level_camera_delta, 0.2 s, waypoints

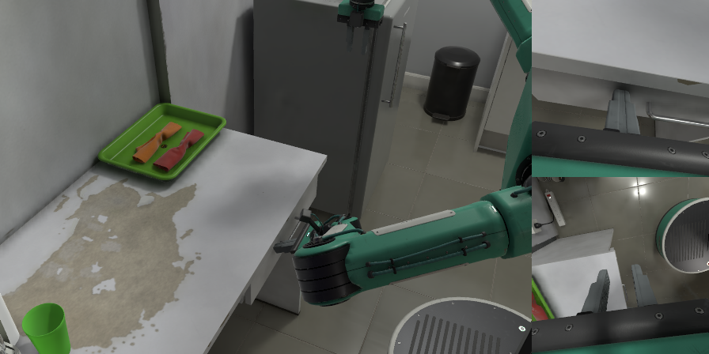R 252 621 1347, 1 100 0, 91 -1 -42, 30. L 42 1004 969, -76 56 33, 41 1 91, 0. Base. Camera 1692, 0 62 78, 100 -1 0

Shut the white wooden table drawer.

R500500500 L497500500500500500502 B500500500
